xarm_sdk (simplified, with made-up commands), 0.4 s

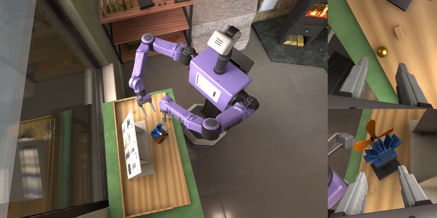R 495 -149 232, 20 71 -67, 96 -27 0, 50. L 389 -94 97, 0 0 -100, 43 -90 0, 46. Base. Camera 633 308 1314, -19 -35 -92, -76 64 -9
right.set_servo_cartesian([495.1, -148.7, 232.1, 179.7, -47.7, 74.8])
right.set_gripper_position(453)
left.set_servo_cartesian([389.0, -93.8, 97.0, 180.0, -0.1, 25.5])
left.set_gripper_position(418)
base.move(0.0, 0.0, 0.0)

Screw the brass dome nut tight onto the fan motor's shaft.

right.set_servo_cartesian([495.1, -148.7, 232.2, 179.7, -47.7, 74.8])
left.set_servo_cartesian([389.1, -94.0, 70.3, 180.0, 0.0, -18.1])
base.move(0.1, 0.0, 0.0)
